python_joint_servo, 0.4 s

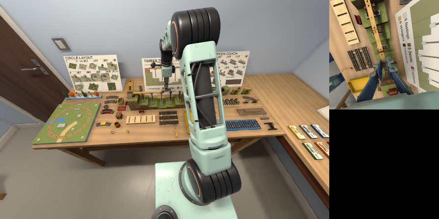R joints -12 39 -6 82 4 59 95, 594 84 173, 0 0 -100, 100 1 0, 13. Torso joints 430. Base. Camera -5 131 699, 61 -4 -79, -6 -100 0
arm.servo_j([-0.212, 0.681, -0.098, 1.431, 0.073, 1.034, 1.661])
arm.gripper.move(0.013)
torso.move(0.430)
base.move(0.000, 0.000, 0.000)

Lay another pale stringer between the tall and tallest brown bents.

arm.servo_j([-0.212, 0.685, -0.098, 1.435, 0.074, 1.027, 1.660])
arm.gripper.move(0.009)
